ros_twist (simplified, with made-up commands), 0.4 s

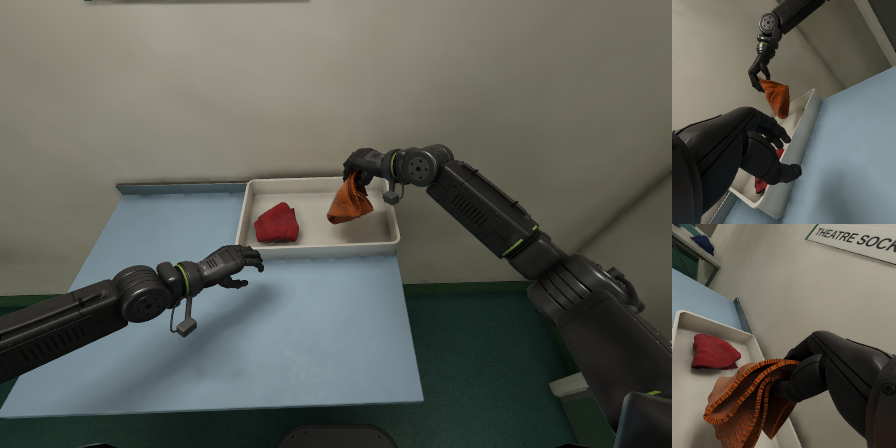R 628 -33 201, 24 32 -92, 58 72 40, 7, tips 11 26 105, 18 46 106, 3 46 106, -11 40 103, -24 40 92. L 429 178 122, 28 -32 -91, -60 68 -42, 31, tips 12 -17 105, 18 -60 105, 4 -61 105, -10 -61 102, -23 -63 91. Base. Head 0 52. Camera 129 1 674, 62 0 -78, 0 -100 0

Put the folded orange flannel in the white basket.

right_twist: {linear: {x: 0.111, y: 0.101, z: -0.073}, angular: {x: 0.00, y: -0.01, z: -0.68}}
right_gripper: {position: 0.000}
right_thumb: {thumb_x: 0.000, thumb_y: 0.000, thumb_z: 0.000}
right_index: {index_x: 0.000, index_y: 0.000, index_z: 0.000}
right_middle: {middle_x: 0.000, middle_y: 0.000, middle_z: 0.000}
right_ring: {ring_x: 0.000, ring_y: 0.000, ring_z: 0.000}
right_little: {little_x: 0.000, little_y: 0.000, little_z: 0.000}
left_twist: {linear: {x: 0.000, y: 0.001, z: 0.000}, angular: {x: 0.00, y: 0.00, z: 0.00}}
left_gripper: {position: 0.031}
left_thumb: {thumb_x: 0.000, thumb_y: 0.000, thumb_z: 0.000}
left_index: {index_x: 0.000, index_y: 0.000, index_z: 0.000}
left_middle: {middle_x: 0.000, middle_y: 0.000, middle_z: 0.000}
left_ring: {ring_x: 0.000, ring_y: 0.000, ring_z: 0.000}
left_little: {little_x: 0.000, little_y: 0.000, little_z: 0.000}
cmd_vel: {linear: {x: 0.000, y: 0.000}, angular: {z: 0.000}}
head: {pan: 0.00, tilt: 0.00}
